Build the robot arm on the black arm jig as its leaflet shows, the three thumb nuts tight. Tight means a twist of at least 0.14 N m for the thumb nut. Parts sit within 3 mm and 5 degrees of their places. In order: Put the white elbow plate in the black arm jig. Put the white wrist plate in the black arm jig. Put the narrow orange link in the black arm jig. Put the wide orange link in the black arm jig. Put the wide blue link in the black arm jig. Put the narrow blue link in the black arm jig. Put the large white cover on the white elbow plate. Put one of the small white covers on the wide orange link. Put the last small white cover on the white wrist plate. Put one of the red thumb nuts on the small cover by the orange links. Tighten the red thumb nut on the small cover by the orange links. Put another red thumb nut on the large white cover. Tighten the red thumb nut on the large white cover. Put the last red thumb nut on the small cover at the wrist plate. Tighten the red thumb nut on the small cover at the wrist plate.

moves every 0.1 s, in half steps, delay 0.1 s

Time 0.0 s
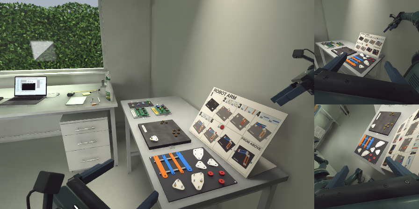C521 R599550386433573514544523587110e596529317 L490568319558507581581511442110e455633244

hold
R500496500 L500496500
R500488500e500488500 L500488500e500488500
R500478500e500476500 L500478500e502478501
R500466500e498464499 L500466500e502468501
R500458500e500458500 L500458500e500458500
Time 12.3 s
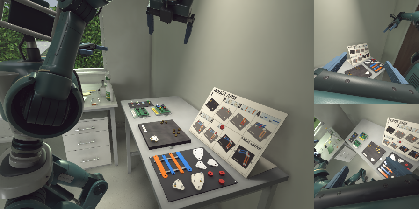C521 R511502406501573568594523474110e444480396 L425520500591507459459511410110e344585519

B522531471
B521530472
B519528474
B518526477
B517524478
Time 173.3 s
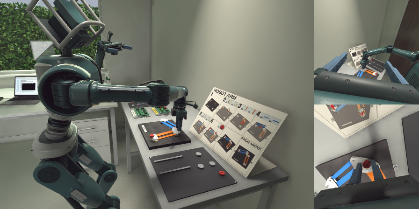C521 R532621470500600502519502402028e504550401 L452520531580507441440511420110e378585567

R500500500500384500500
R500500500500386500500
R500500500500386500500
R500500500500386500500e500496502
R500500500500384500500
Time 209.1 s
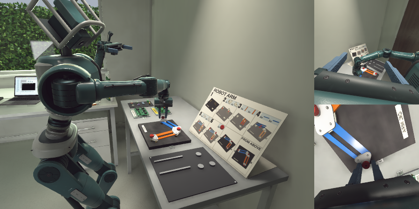C521 R510621505499600501401499489028e492552433 L452519531580507441440511420110e378585567

R500500500500392500500
R500500500500386500500
R500500500500386500500
R500500500500384500500
R500500500500386500500
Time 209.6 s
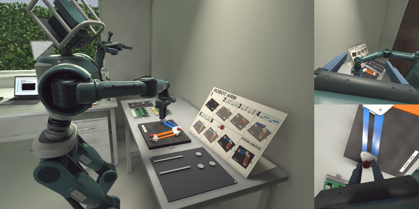C521 R510621506500600501454501411028e492553433 L452520531580507441440511420110e378585567

R500500500500386500500
R500500500500384500500
R500500500500384500500
R500500500500386500500
R500500500500384500500
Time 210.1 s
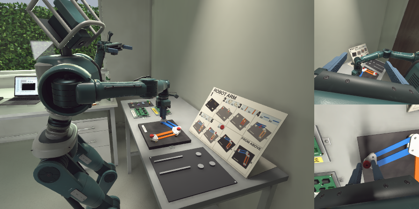C521 R510621506500600502553502415028e492553433 L452520531580507441440511420110e378585567

R500500500500384500500
R500500500498386500500
R500500500498386500500
R500500500500384500500
R500500500500384502500
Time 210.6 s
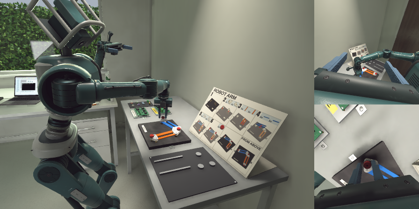C521 R510621506500600501600500503028e492554433 L452520531580507441440511420110e378585567

R500500500500384502500
R500502500500386500500
R500502500500386500500
R500500500500384500500
R500500500500384500500
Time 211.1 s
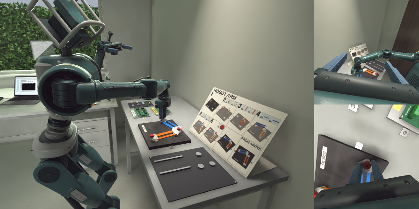C521 R510622505500600501557499582028e492554433 L452520531580507441440511420110e378585567

R500500500500386500500
R500500500500386502500
R500500500500386502500
R500500500500384500500
R500500500500388500500
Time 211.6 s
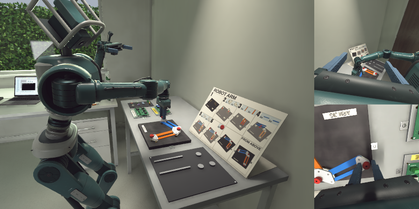C521 R510621505499600502448498585028e492554432 L452520531580507441440511420110e378585567

R500500500500400500500
R500500500500436500500
hold
hold
R500500500500500500472
